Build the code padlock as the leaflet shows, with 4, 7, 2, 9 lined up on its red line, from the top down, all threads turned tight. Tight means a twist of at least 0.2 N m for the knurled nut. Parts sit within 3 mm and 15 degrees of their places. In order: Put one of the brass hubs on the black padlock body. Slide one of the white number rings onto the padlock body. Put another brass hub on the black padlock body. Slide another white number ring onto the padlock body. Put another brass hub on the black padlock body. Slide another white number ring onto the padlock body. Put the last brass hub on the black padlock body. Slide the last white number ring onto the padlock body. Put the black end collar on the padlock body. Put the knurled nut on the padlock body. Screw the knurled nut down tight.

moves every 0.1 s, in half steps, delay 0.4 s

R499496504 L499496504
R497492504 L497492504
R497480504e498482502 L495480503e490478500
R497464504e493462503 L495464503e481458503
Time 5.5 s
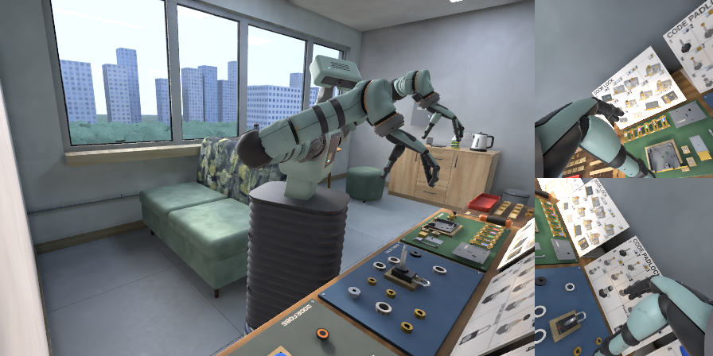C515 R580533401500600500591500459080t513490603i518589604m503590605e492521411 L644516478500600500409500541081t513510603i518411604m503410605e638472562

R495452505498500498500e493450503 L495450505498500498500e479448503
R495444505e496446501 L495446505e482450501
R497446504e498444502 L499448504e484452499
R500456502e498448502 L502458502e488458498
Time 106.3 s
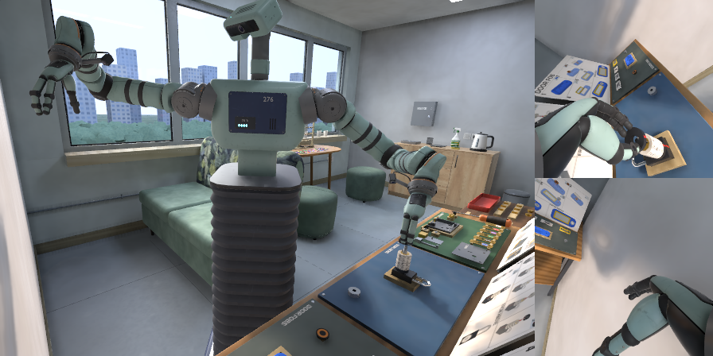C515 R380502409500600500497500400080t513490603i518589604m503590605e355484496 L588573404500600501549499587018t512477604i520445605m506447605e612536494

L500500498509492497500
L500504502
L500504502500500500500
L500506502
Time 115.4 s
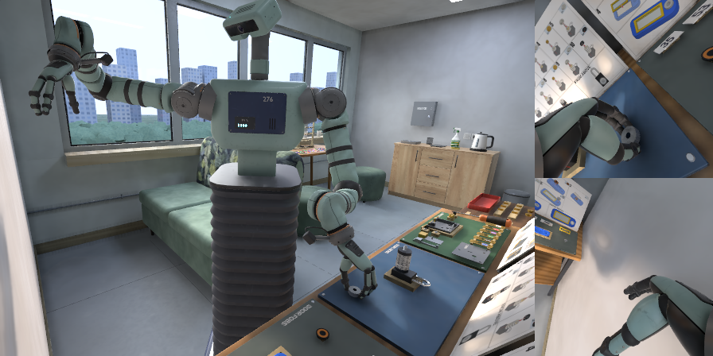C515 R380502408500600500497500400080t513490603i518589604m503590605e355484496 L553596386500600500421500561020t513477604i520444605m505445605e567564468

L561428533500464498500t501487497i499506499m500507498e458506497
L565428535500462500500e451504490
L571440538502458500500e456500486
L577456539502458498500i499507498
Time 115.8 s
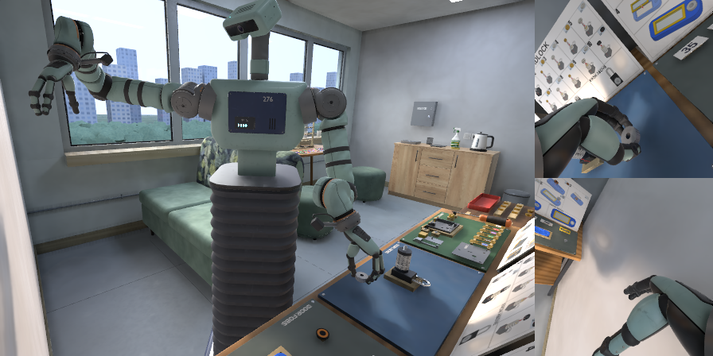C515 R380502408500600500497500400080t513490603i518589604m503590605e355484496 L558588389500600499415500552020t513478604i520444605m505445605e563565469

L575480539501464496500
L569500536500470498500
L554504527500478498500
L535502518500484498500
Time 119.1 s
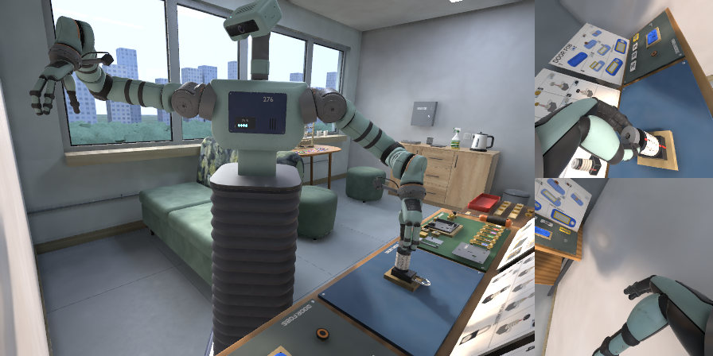C515 R380502409500600500497500400080t513490603i518589604m503590605e355484496 L588577404501600501527499596020t513478604i519444605m505446605e615532496

L500500502502608502500
L502498502500592500500
L502498502500572500500
L500498502502542500500
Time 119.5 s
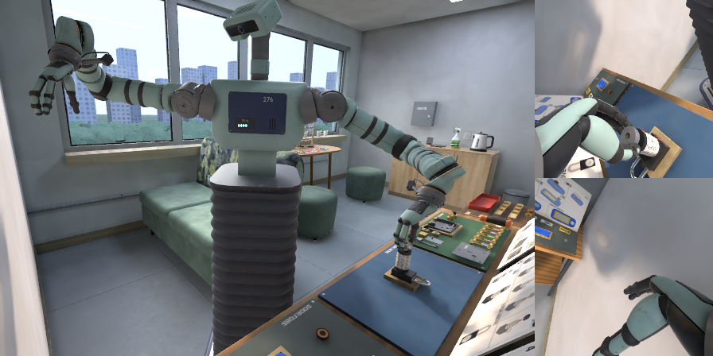C515 R380502409500600500497500400080t513490603i518589604m503590605e355484496 L588577404501600500589499546020t512478605i519444605m505446605e618526484

hold
hold
hold
L502498502
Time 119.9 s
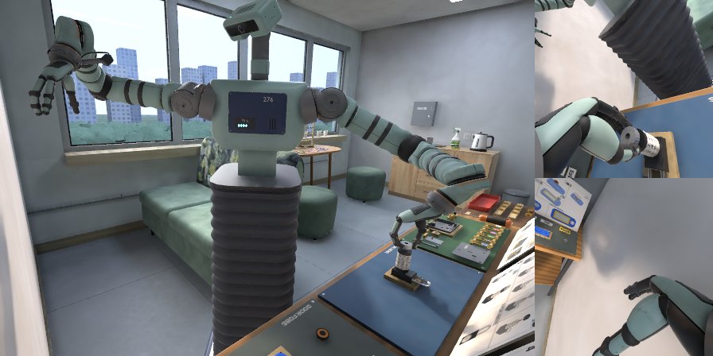C515 R380502408500600500497500400080t513490603i518589604m503590605e355484496 L588577404500600500597500475020t512478605i519445605m505446605e615525466

Lt501493498i500503499m500503499
Lt500501500i500501500m500501500
L502500502500496500500i500499500m500499500
L502500502500492500500t500501500i500498500m500498500
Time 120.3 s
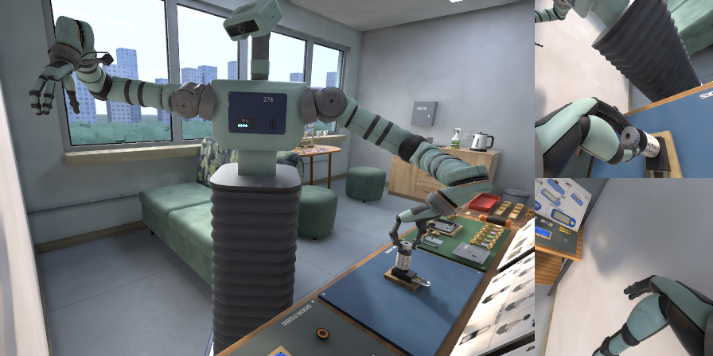C515 R380502408500600500497500400080t513490603i518589604m503590605e355484496 L588577404500600500596500472020t512478605i519445605m505446605e615525466

L502498502498478500500t500502500i500497500m500497500
L502498502498456500500t500503500i500497500m500497500
L502496502500432500500t500504500i500496500m500494500e508510558
L500496502500410500500t501503500m500494499
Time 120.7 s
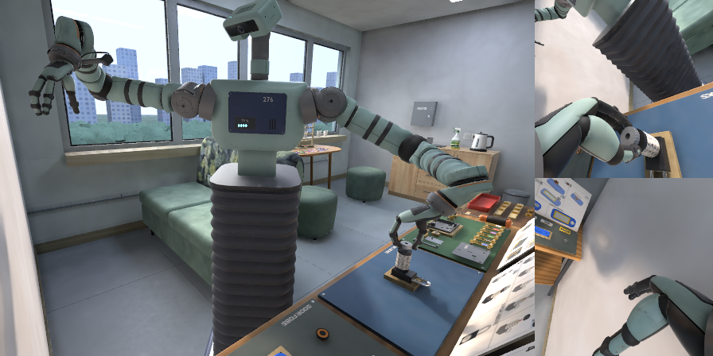C515 R380502408500600500497500400080t513490603i518589604m503590605e355484496 L588577404500600501597500474023t512480605i520444605m505445606e615525466

L499498504500398500500t501501500m500497500
L499496504498394500500e506498582
L500496502498392500500
L500496500498392500500e494508558
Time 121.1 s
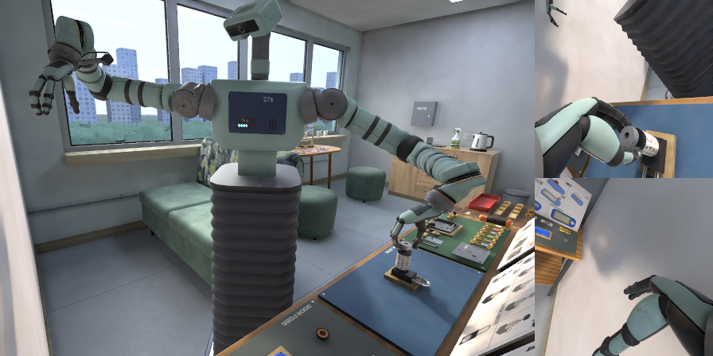C515 R380502408500600500497500400080t513490603i518589604m503590605e355484496 L588577404500600501599499515030t512483605i520440605m505440606e617526474

L498498500498394500500
L498498500498394500500e465560529
L498496500498392500500
L500496500498392500500e435590487
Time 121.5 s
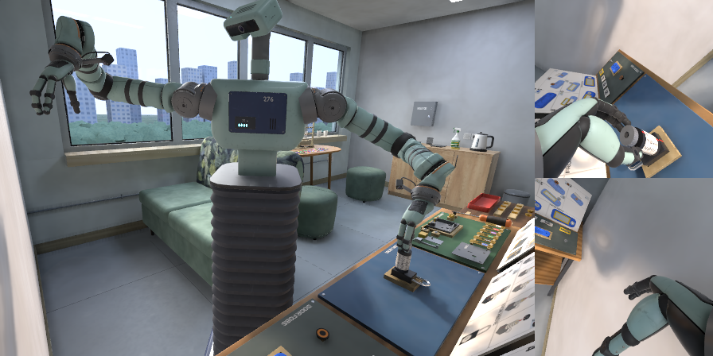C515 R380502409500600500497500400080t513490603i518589604m503590605e355484496 L588577405501600501558498582033t513483605i520438605m505438606e619525491

L500496498498392498500
L500496498499390496500
L500496498501390496500
L500496498500392498500
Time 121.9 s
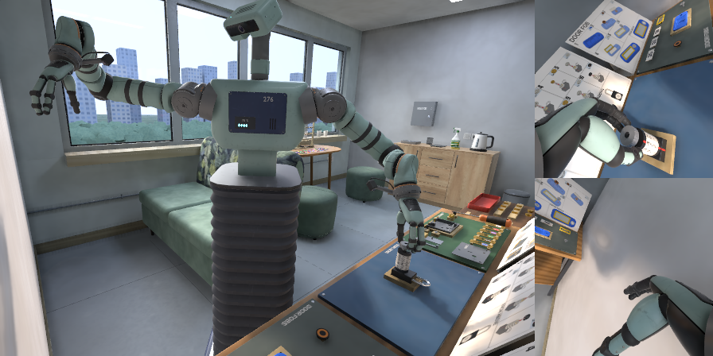C515 R380502409500600500497500400080t513490603i518589604m503590605e355484496 L588577405499600501481499598032t513483605i520438605m505438606e612536497

L498496500500404498500
L496498501503420496500
L496498501505446497500
L498498502503476496500
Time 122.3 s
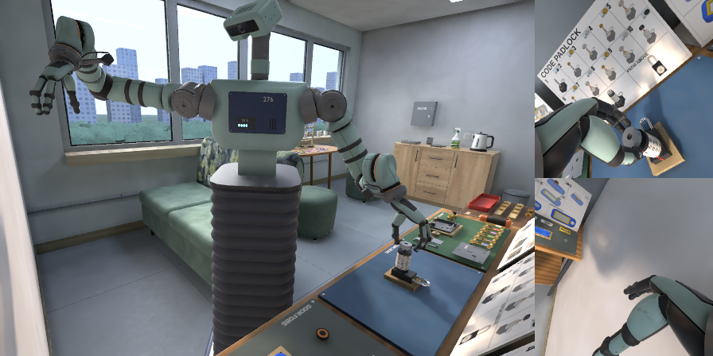C515 R380502409500600500497500400080t513490603i518589604m503590605e355484496 L589576404499600499415499553032t513483605i520438605m505438606e591557487

hold
hold
hold
Lt500494500i500504500m501506500
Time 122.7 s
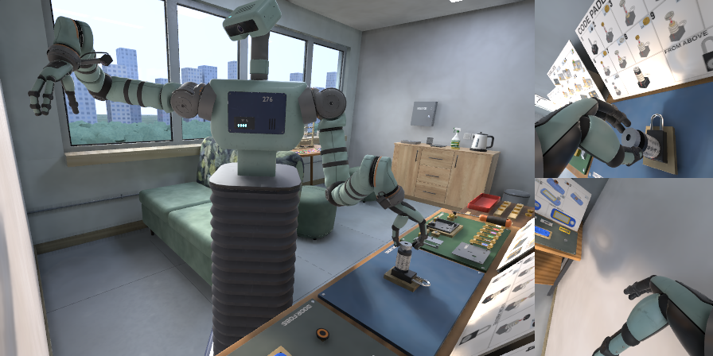C515 R380502408500600500497500400080t513490603i518589604m503590605e355484496 L588576404500600500400500504033t513483605i520438605m505438606e561566472

hold
Lt500494500i500504500m500506500
Lt500499500i500504500m500506500
Li500504500m500501499
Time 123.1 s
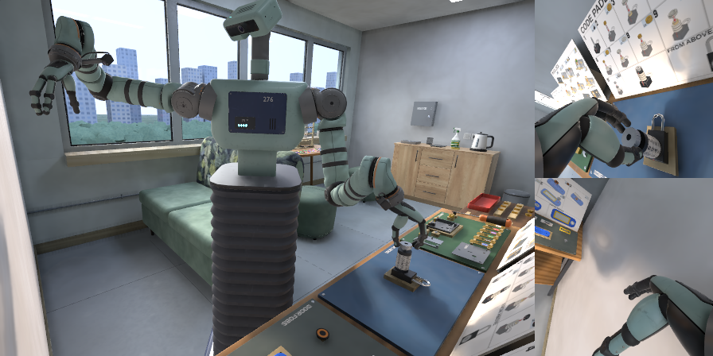C515 R380502409500600500497500400080t513490603i518589604m503590605e355484496 L588576404501600500400501504032t513483605i520438605m505438606e561566472

Li500504500m500501499
Lt500498499i501500500m500503499
Lt501492498i500501499m500505499
Lt501488497i500503499m500507498
Li499504499
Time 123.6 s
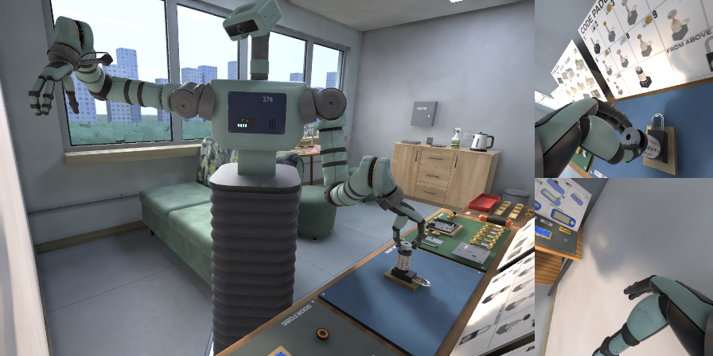C515 R380502408500600500497500400080t513490603i518589604m503590605e355484496 L588576404501600500400501504023t513480605i520444605m506444606e561566472

L502498500500514502500
L502498500500540502500
L504498501500568500500t500489498e618476558
L504498503500592500500t500488497i499505499m499507498
L503500505502606502500t500486497
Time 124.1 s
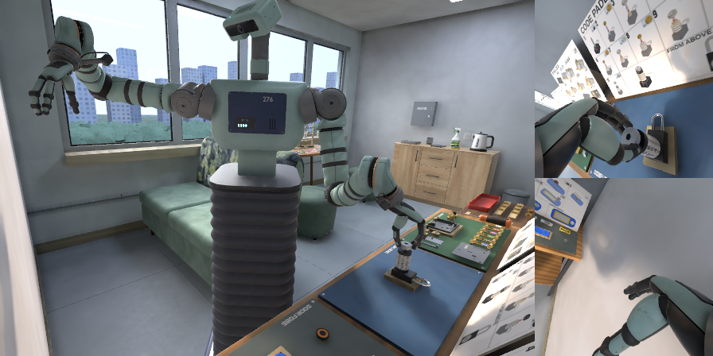C515 R380502408500600500497500400080t513490603i518589604m503590605e355484496 L588576404501600500400501505021t513478604i520445605m506445606e561566472

L501500504501610504500t501486496m499508497
L502498502501610504500i500505498m500507497
L500498502499610504500t500486496i500506498
L500498502499610504500t499487496
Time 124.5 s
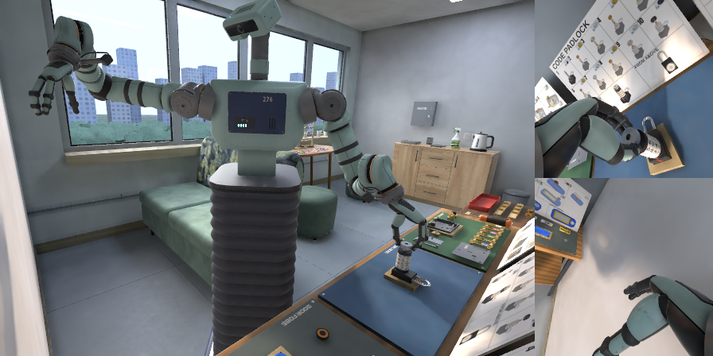C515 R380502409500600500497500400080t513490603i518589604m503590605e355484496 L588576404501600500418501558020t513478604i520445605m505445606e584560483

L500498502499610504500e559404502
L502498500500610502500
L504498501500608502500e524450464
L504498499499606504500
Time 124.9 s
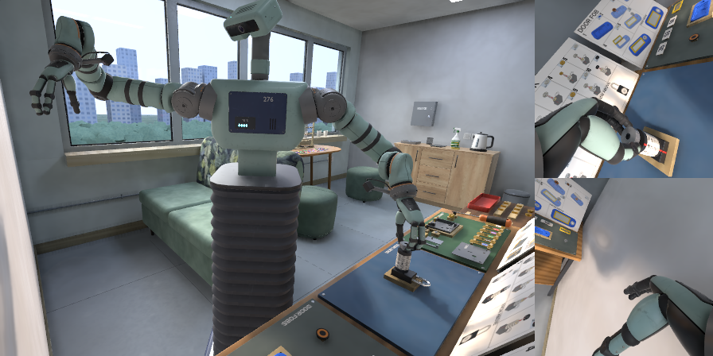C515 R380502409500600500497500400080t513490603i518589604m503590605e355484496 L588577404501600501498499600020t513477604i520445605m505445605e615532496

L502498498499608504500
L502498500500610502500
L500496502500610502500
L500496500500600502500
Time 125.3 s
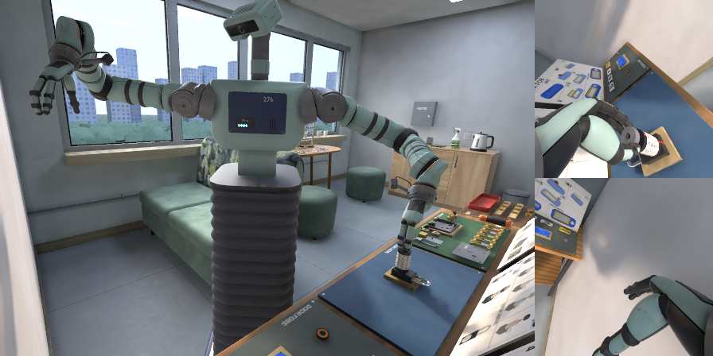C515 R380502409500600500497500400080t513490603i518589604m503590605e355484496 L588577404501600501572499570020t513477604i520445605m505445605e620521488

L500498500500582500500
L500496502500556500500
L502496502
L502496502502506498500
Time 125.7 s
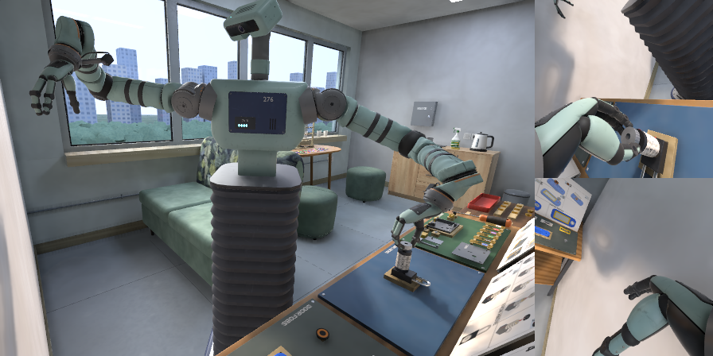C515 R380502408500600500497500400080t513490603i518589604m503590605e355484496 L588577404500600500600500497020t513477604i520445605m505445605e618522472

hold
L502498502500500500500
L500498500
hold
